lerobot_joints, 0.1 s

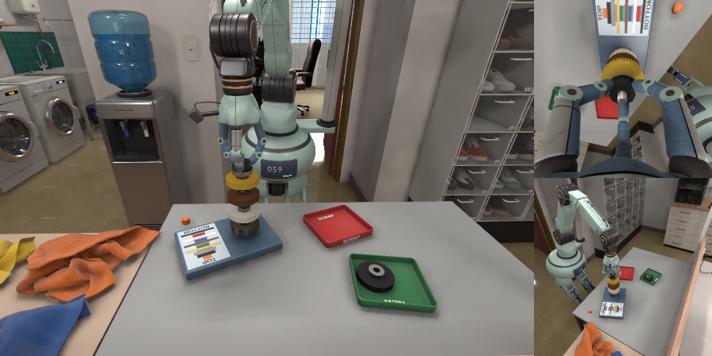R joints 13 18 95 3 59 170, 476 -111 226, 1 1 -100, -100 8 0, 31, tips 0 -24 146, 19 12 146, -20 13 146. Torso joints 262. Base. Camera 1043 -61 480, -89 1 -46, 1 100 0
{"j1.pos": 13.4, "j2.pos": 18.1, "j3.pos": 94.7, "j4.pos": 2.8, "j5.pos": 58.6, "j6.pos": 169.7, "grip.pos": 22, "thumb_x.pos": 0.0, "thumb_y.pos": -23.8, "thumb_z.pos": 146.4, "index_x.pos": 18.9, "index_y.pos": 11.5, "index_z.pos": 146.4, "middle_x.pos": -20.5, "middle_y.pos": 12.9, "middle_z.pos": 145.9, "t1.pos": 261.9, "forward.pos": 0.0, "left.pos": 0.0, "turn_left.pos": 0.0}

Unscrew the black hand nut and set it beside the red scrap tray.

{"j1.pos": 13.4, "j2.pos": 18.1, "j3.pos": 94.6, "j4.pos": 2.8, "j5.pos": 58.8, "j6.pos": 169.3, "grip.pos": 11, "thumb_x.pos": 0.0, "thumb_y.pos": 0.2, "thumb_z.pos": 134.4, "index_x.pos": -9.1, "index_y.pos": -5.5, "index_z.pos": 127.4, "middle_x.pos": 6.5, "middle_y.pos": -4.1, "middle_z.pos": 128.8, "t1.pos": 262.0, "forward.pos": -0.1, "left.pos": -0.1, "turn_left.pos": 0.0}
